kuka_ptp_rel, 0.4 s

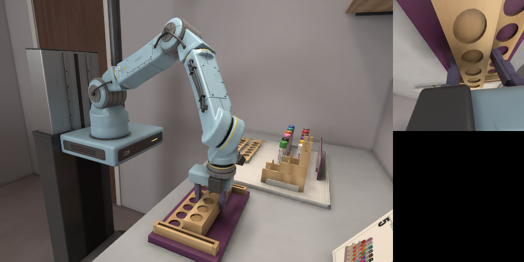R joints 7 58 -26 83 20 58 27, 617 -200 45, 0 9 -100, -100 -1 0, 53. Torso joints 590. Base. Camera 773 -691 382, -40 87 -28, 90 43 4

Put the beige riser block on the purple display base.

PTP_REL {A1 -0.30, A2 -1.24, A3 -0.63, A4 -0.73, A5 -1.53, A6 2.25, A7 0.25}
